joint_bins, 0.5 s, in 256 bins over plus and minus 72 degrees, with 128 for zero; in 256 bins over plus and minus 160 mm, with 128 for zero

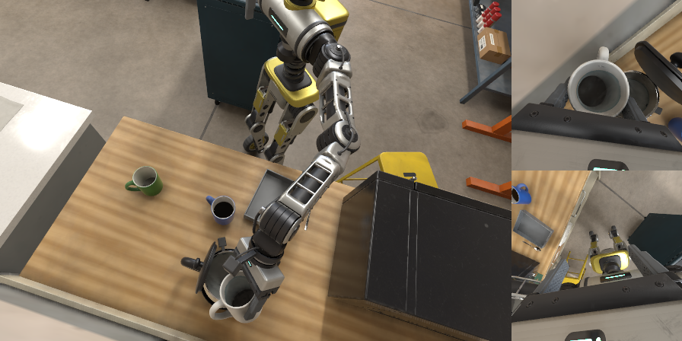R joints 155 5 -102 78 -26 100 -108, 277 35 487, 0 0 -100, 0 -100 0, 110. L joints 96 60 -75 41 -114 65 -27, 582 667 294, 54 38 -75, 1 -89 -45, 78. Torso joints 485. Camera 598 642 912, -27 -33 -90, -88 47 9

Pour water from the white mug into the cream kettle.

128 128 128 128 128 128 128 255 127 132 124 140 117 126 136 155 128
